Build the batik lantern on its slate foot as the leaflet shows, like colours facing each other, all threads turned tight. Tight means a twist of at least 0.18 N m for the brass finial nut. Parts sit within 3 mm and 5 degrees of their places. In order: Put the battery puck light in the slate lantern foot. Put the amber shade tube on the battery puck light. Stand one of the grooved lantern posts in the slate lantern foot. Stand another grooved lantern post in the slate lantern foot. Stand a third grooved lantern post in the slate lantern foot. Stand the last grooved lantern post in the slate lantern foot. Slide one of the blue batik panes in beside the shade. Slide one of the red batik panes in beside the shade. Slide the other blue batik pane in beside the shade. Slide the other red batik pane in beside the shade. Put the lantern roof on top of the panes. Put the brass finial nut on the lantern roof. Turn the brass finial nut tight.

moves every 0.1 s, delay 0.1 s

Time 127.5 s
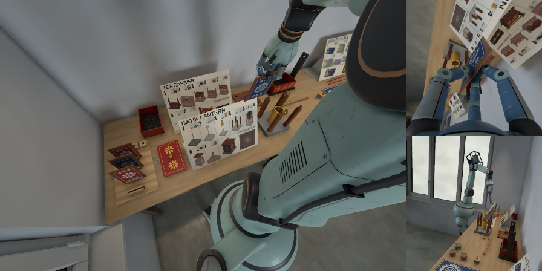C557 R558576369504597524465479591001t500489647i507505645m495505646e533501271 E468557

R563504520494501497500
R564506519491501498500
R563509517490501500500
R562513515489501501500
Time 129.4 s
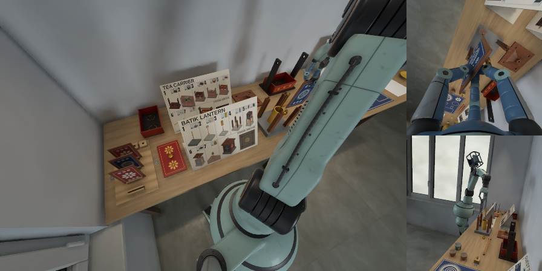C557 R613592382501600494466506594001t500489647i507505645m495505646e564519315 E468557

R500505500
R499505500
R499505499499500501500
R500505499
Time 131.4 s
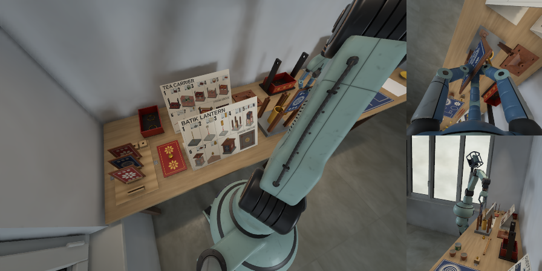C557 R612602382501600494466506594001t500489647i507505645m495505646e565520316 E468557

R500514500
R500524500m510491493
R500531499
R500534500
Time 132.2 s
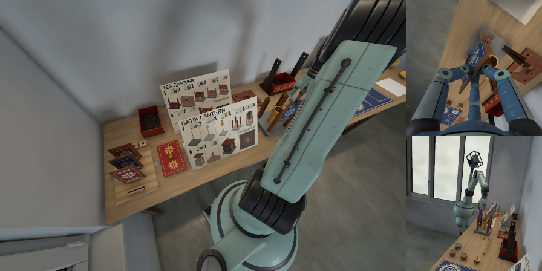C557 R612626382501600493466506594001t500489647i506505645m494505646e568526322 E468557

R500533500
R499528499
R500521500
R500513500
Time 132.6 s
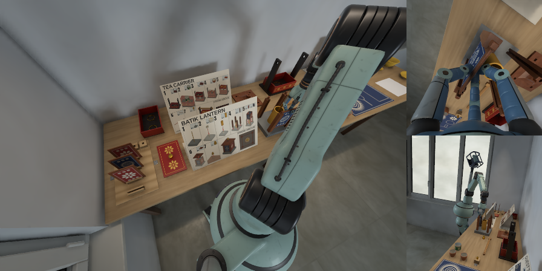C557 R612637382501600493466506594001t500489647i506505645m494505646e570529325 E468557

R500507500
Rm510492493
hold
hold
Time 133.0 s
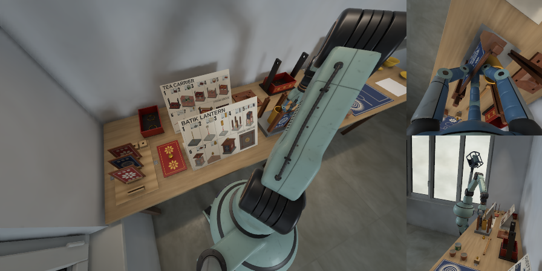C557 R612640382501600494466506594001t500489647i506505645m494505646e571530326 E468557

Rt500505498i495497497m505496497
Rt500499500i499500500m501500500
Rt500498500i502501500m498501500
Rt500496500i504502500m496502500
Rt500491499i509505500m490505500
Rt500489499i510505500m488506500
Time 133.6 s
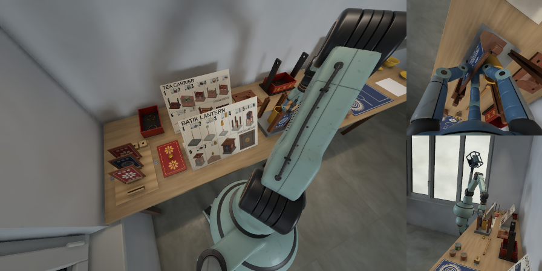C557 R612640382501600494466506594007t500486647i508506646m492506646e571530326 E468557

Rt500493500i509504501m490504500
Rt500498500
hold
hold
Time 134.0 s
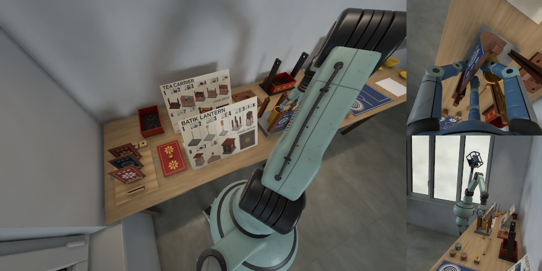C557 R612640382501600494466506594029t500476647i519511646m481511646e571530326 E468557

hold
hold
R500490501t500497500i503501500m497501500
R500478501
R499467501
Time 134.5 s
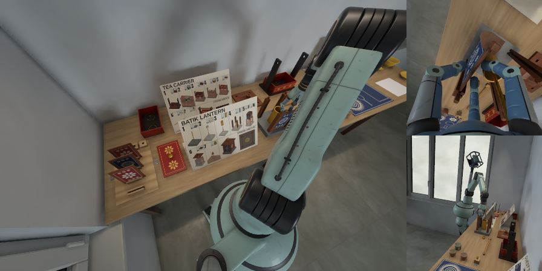C557 R612636382501600494466506594034t500475646i521512646m478512646e570529325 E468557

R496459502501500500500
R488453501503500499500
R478449499504499498500
R466453497507499497500
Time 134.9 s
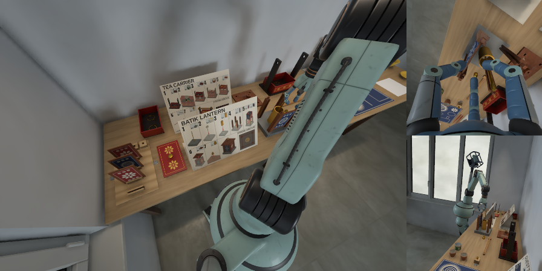C557 R607616382503600498466503594035t500474646i522513646m477513646e562520317 E468557

R456460495509500497500
R449468493510500497500
R444474492511500498500
R442481490511500500500
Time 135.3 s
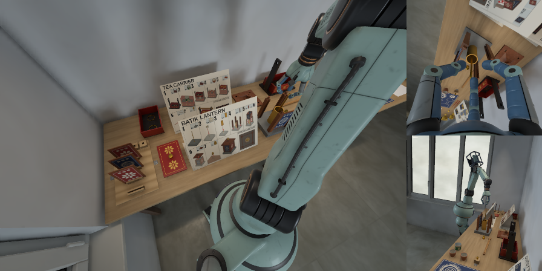C557 R589603380507599511465492593035t500474646i522513646m477513646e550510304 E468557

R439486488510499501500
R439490487508499502500
R439493487506499503500
R440496487503499504500
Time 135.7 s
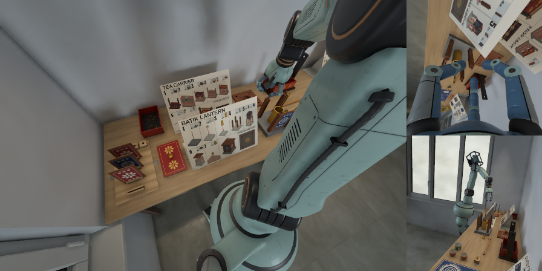C557 R560597375506596526465478591036t500474646i522513646m477513646e536502282 E468557

R439498486501499505500
R439500484499499505500
R439501483496499505500
R439502483494499505500
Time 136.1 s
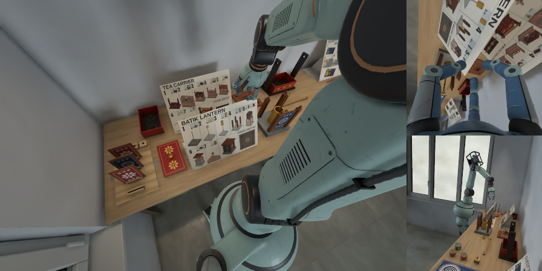C557 R537596369501596526465476591036t500474646i522513646m477513646e533501274 E468557

R441503483493499505500
R442505482494499504500
R440506480496499504500
R441507479497499504500
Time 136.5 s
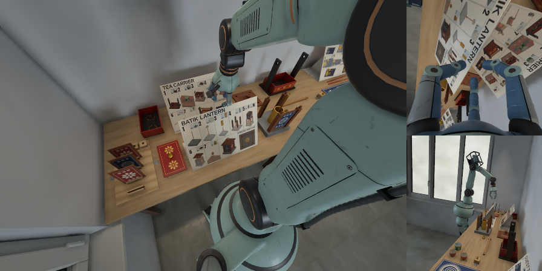C557 R508598359496598518465481592036t500474646i522513646m477513646e534501272 E468557

R442508477498499505500
R443508477499499506500
R442508475501499506500
R442509474501499507500
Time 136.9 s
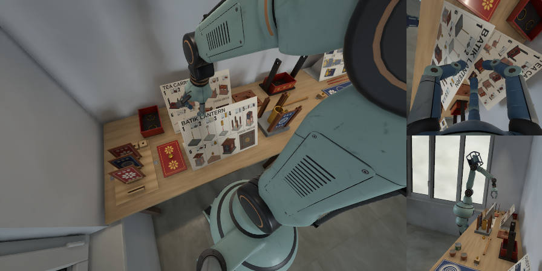C557 R483601349489598518466479592036t500474646i522513646m477513646e533501274 E468557

R443510474501498508500
R444511474500498507500
R444511472499499506500
R444512471497499504500
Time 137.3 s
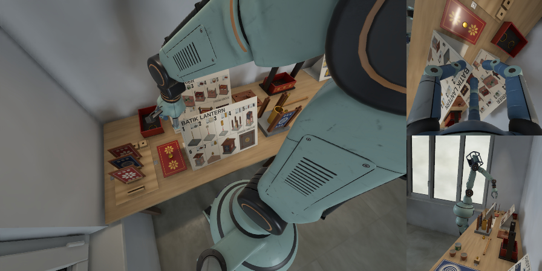C557 R459606337481596519466476591036t500474646i522513646m477513646e528502277 E468557

R444513470495499502500
R445515470493499500500
R446516470493499498500
R447517470492499495500
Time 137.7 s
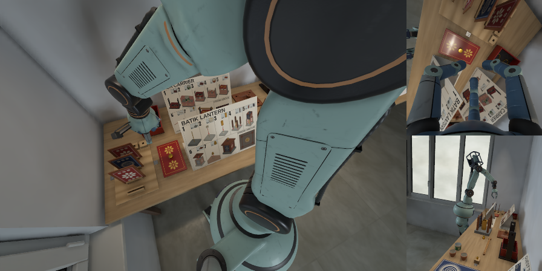C557 R436611324481598511465483592036t500474646i522513646m477513646e514506284 E468557

R447519468492499493500
R449524468492499492500
R452527469493499491500
R460529474495500492500
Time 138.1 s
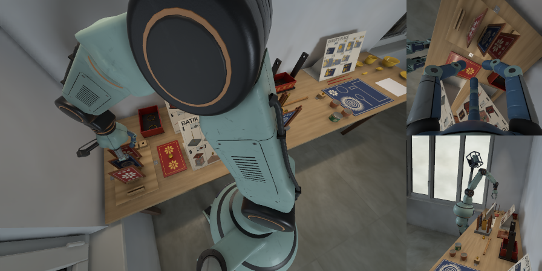C557 R417619311492600501463496593036t500474646i522513646m477513646e497513287 E468557

R469529479496500494500
R481526486497500496500
R490521492498500498500
R496514497
